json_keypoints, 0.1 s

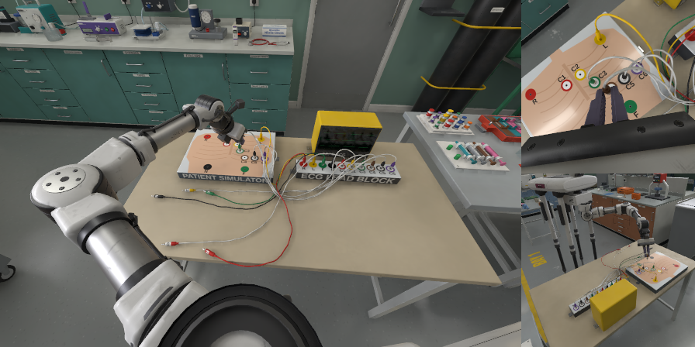R 880 -79 964, 37 -37 -85, -69 -72 2, 11. Base. Camera 247 -18 1468, 66 -15 -74, -22 -98 0
{"arm": {"points": [836.3, -34.2, 1066.6, 890.9, -67.8, 964.0, 869.5, -90.2, 964.6]}, "base": [0.0, 0.0, 0.000]}

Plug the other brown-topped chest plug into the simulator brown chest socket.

{"arm": {"points": [831.6, -40.3, 1018.2, 891.7, -78.7, 921.2, 879.0, -94.3, 921.6]}, "base": [0.1, 0.1, 0.000]}
